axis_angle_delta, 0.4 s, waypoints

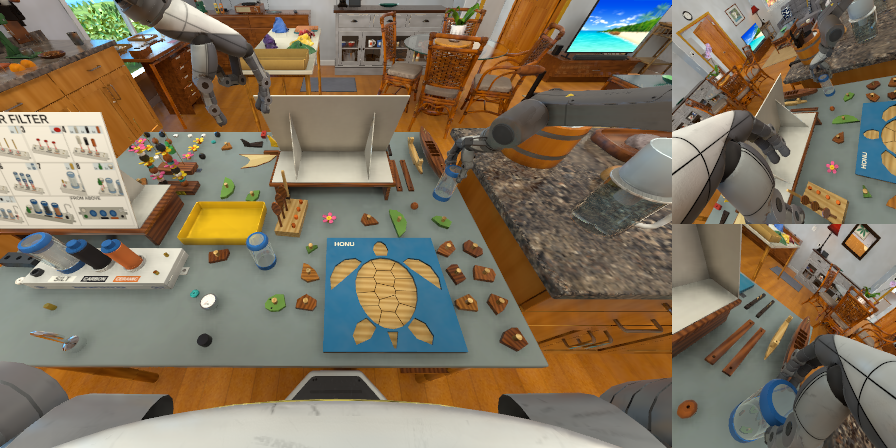R 719 -379 149, 0 0 -100, 100 -1 0, 51, tips 13 15 134, 26 83 135, 7 83 135, -11 43 68. L 538 163 417, 0 0 -100, -71 70 0, 62, tips 12 -12 134, 26 -90 135, 6 -90 135, -11 -43 71. Base. Head 0 50. Camera 134 -1 593, 64 0 -77, 0 -100 0

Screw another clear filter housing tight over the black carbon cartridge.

right position: -5.8 2.2 7.8; rotation: 0.01 1.00 0.07 0.3; gripper: 3.6; thumb: 0.1 1.7 -0.2; index: -0.1 -0.8 -0.1; middle: 0.0 -0.8 -0.2; ring: 0.0 0.1 -0.5
left position: -0.1 0.0 0.0; rotation: -0.43 -0.90 0.07 0.1; gripper: 6.2; thumb: 0.0 0.0 0.0; index: 0.0 0.0 0.0; middle: 0.0 0.0 0.0; ring: 0.0 0.0 0.0
base: 0.0 0.0 0.0
